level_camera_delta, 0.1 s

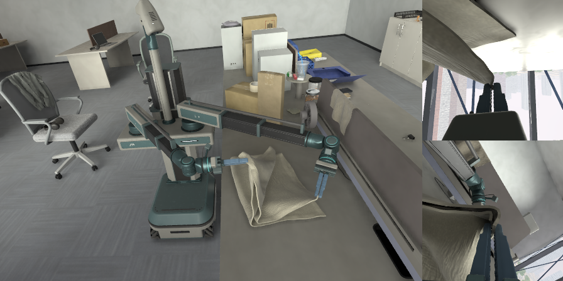R 74 639 840, 100 -5 -4, -6 -79 -61, 5. L 345 747 731, -46 40 -79, 88 10 -46, 3. Camera 848, -6 53 85, 99 10 0

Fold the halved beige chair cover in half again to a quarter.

R500499500500500500495 L508527494513500492497
